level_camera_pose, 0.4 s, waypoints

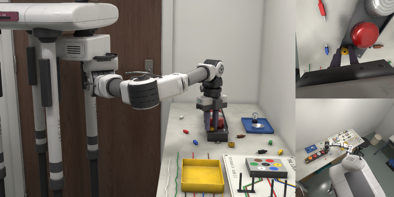R 240 474 1480, 0 100 -1, 88 0 48, 23. Base. Camera 1389, 0 24 97, 100 0 0
R560618620500600499588500548023 B500500500

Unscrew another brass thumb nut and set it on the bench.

R560619620499600499507501600000
